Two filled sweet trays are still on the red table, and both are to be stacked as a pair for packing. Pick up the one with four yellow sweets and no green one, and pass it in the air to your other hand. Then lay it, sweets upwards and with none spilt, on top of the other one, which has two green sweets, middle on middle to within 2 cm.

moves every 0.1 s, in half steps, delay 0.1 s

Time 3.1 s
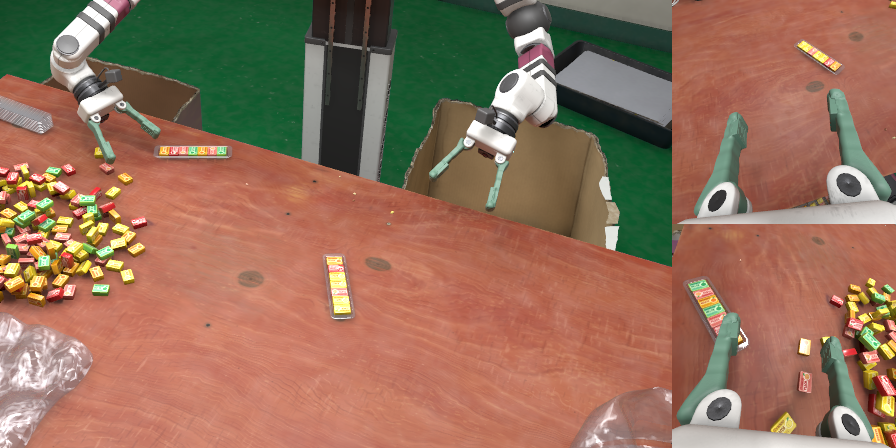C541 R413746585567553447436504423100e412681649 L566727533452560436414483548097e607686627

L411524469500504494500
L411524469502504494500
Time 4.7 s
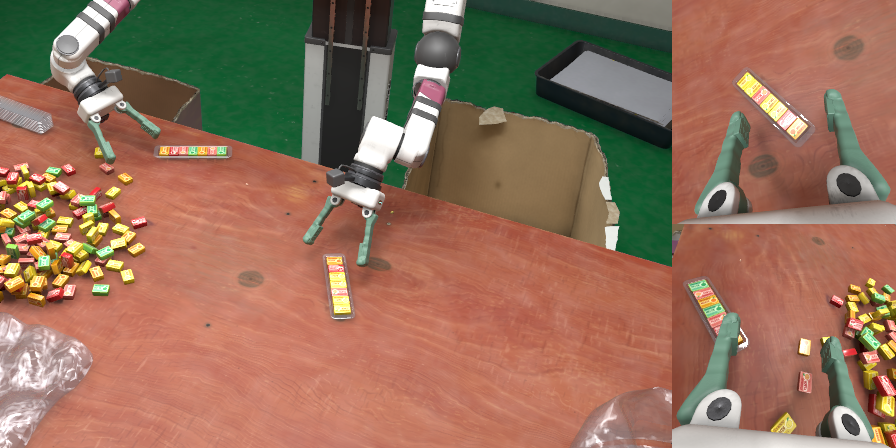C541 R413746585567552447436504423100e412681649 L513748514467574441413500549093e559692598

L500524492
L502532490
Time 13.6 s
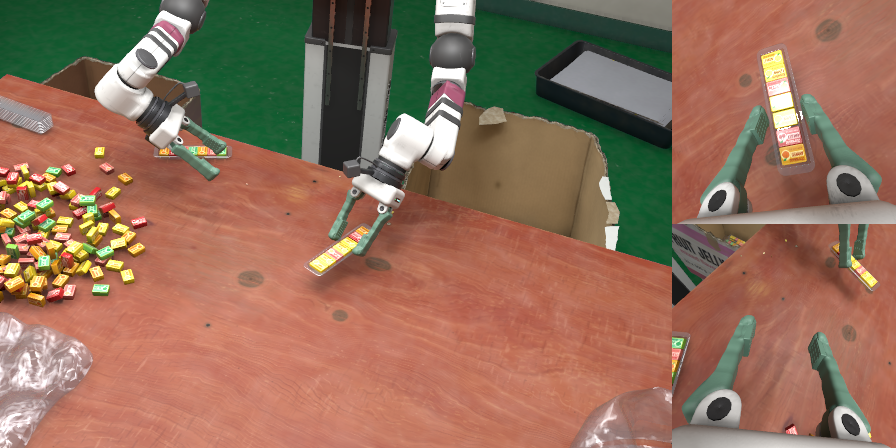C541 R460730554575566499498501400068e439685612 L516744519452575454432501573042e567693599

R545492473500490508500 L462484551500534500500
R545494473500490508500 L460484551500536500500
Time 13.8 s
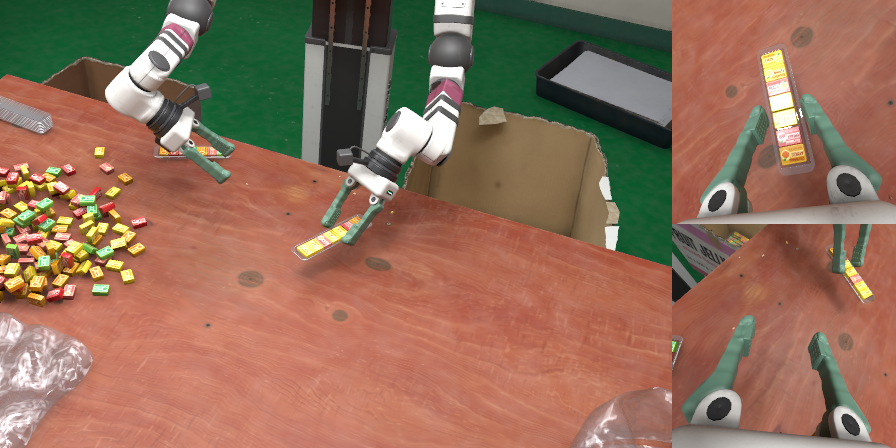C541 R465729551573568503503501400068e443684608 L512742525447575461441500581042e566694602

R545496473498490510500 L462488551500536500500
R545498475498490510500 L462490549502534502500
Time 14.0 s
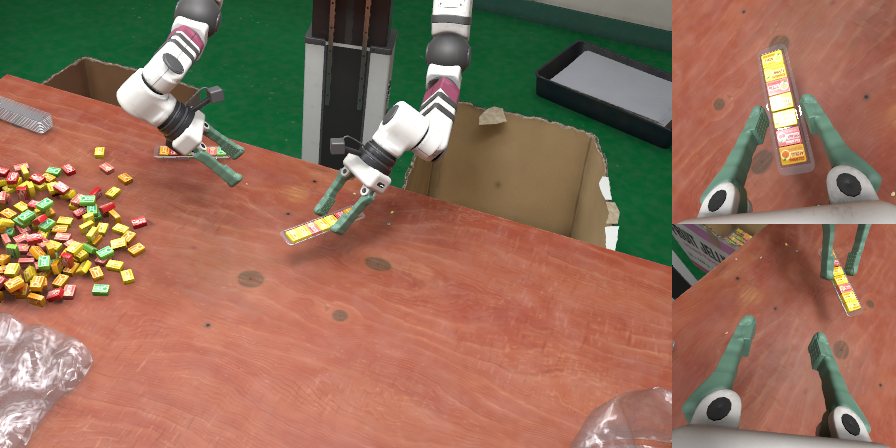C541 R470729548571570505507501400068e448682604 L508740531442575468453501588042e564694603

R545498475498490510500 L462490549502534502500
R541502477498490512500 L464490547500532500500
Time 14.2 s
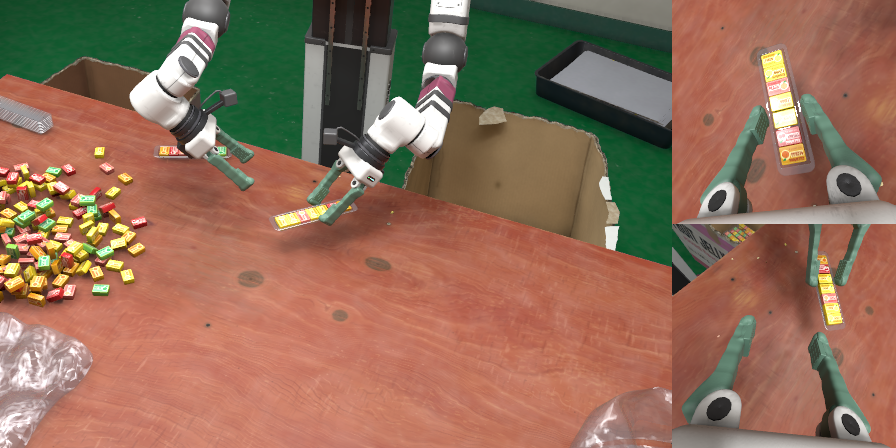C541 R474729546569572507510501400068e450681603 L505739535439575474462500592042e563694603

R537504481498492512500 L469492543500528500500
R526504489498496508500 L479496531500520500500
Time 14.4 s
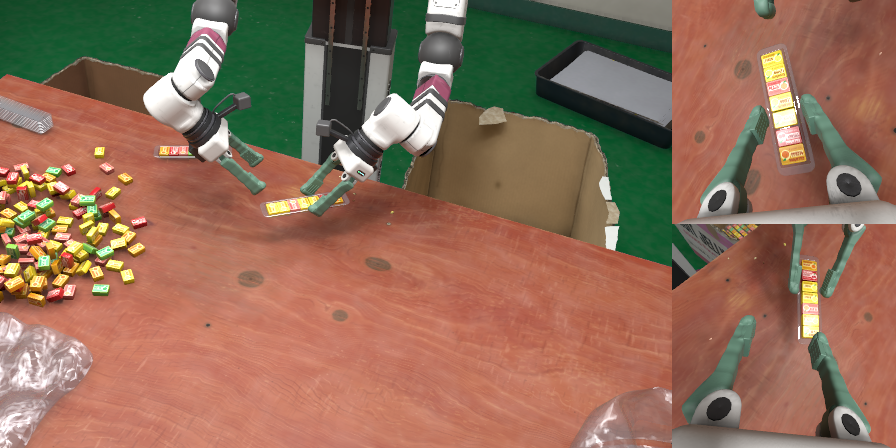C541 R478729544565575509514500401068e454679599 L501738540436575482473501596042e561695604

R516502495498498504500 L487498520502512500500
R508502498500498502500 L494498508502506500500
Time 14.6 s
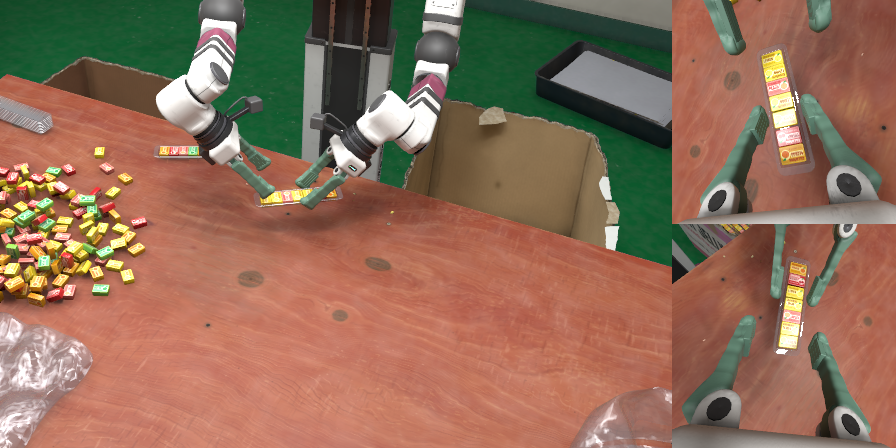C541 R482729542563577510516500401068e458677597 L498738544435575488482501598042e560695605

R502500498
hold
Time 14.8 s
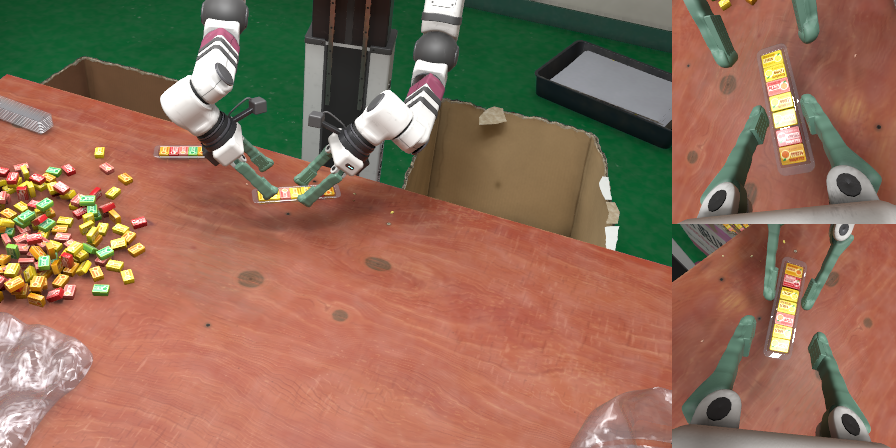C541 R483730542562578511517500401068e458676596 L497738545434575490484500599042e560695604

hold
R508508502498500500497
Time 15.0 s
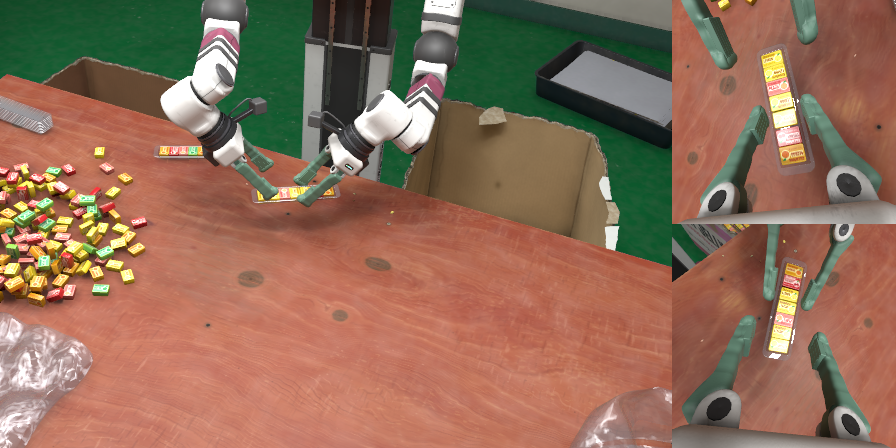C541 R483729542562578511517500401068e458676596 L497738544434575490484500599042e560695604

R516518505498502498494
R522524507
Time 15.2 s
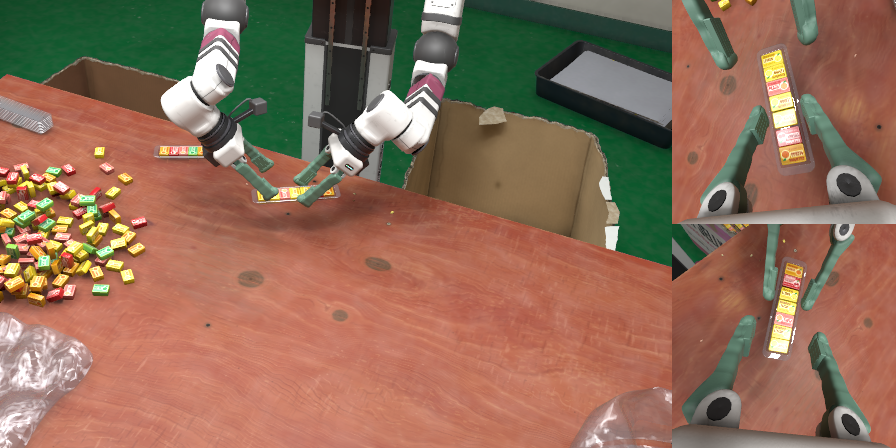C541 R484731542562578510516500401068e459677597 L497738544434575490484500599042e560695604

R522528505500500500491
R518528505
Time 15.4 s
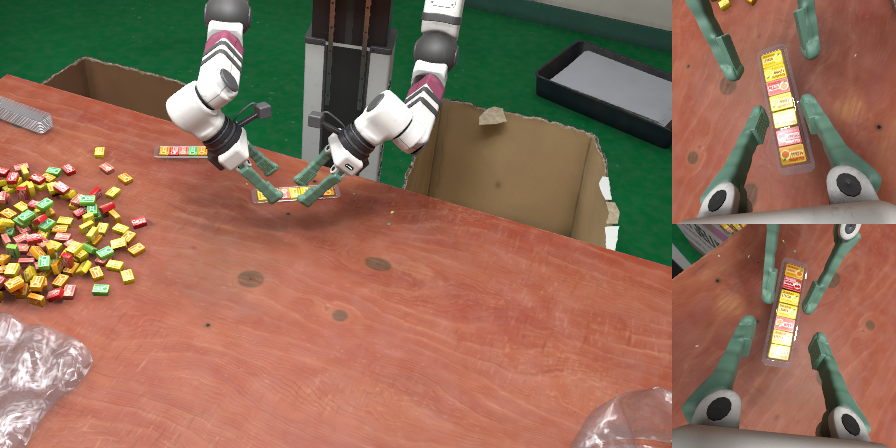C541 R486733543563577510516499401067e460677597 L497738544434575489484500599042e560695604

R514524502500500500495
R508518502
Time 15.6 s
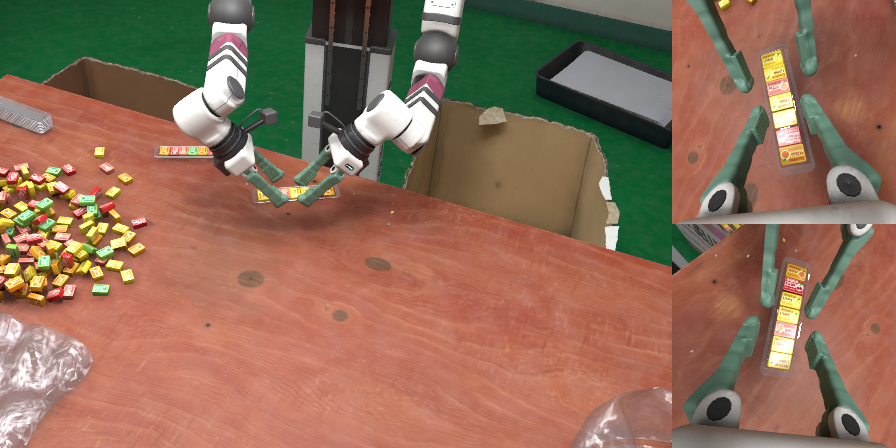C541 R488736543563577510516500401059e462677597 L497738544434575489484500599042e560695604

R504510502
R502504500
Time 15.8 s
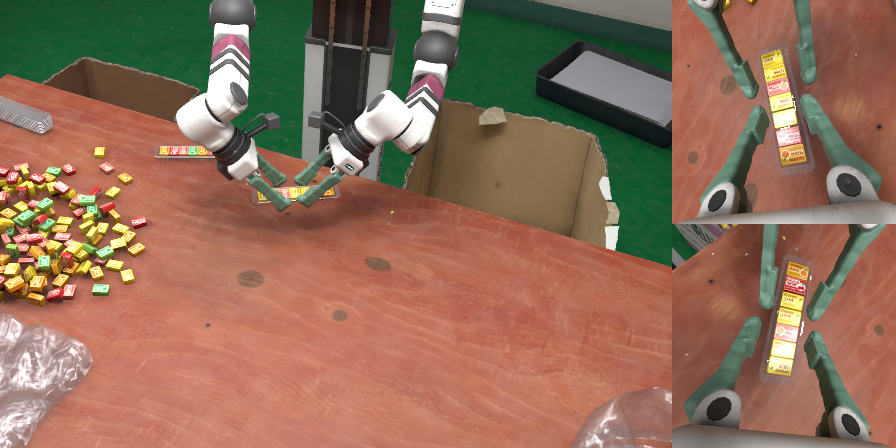C541 R489738543563577510516500401056e462676596 L497738544434575489484500599042e560695604

hold
hold
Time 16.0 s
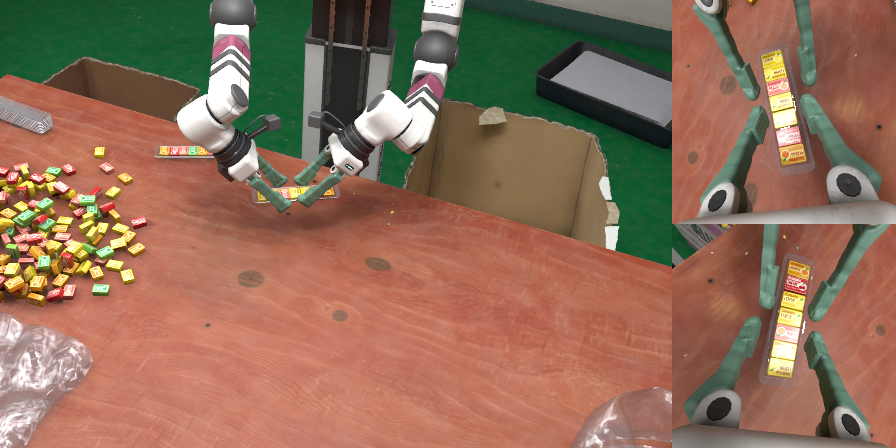C541 R489739543563577510516500401056e462676596 L497738544434575489484500599042e560695604

R500500500500500500472
hold
hold
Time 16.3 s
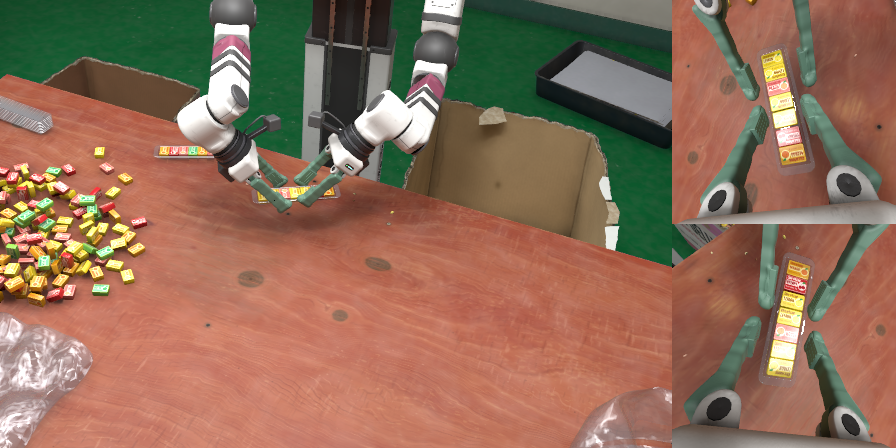C541 R489739543563577510516500401056e462676596 L497738544434575489484500599042e560695604

hold
hold
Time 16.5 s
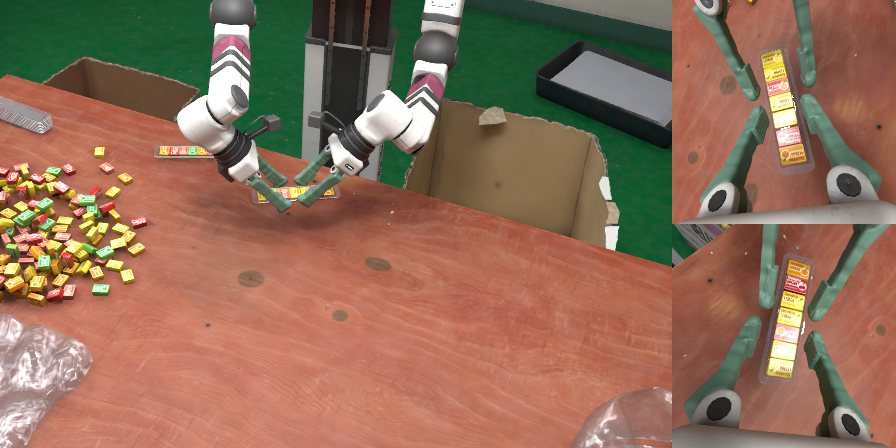C541 R489739543563577510516500401050e462676596 L497738544434575489484500599042e560695604

hold
hold
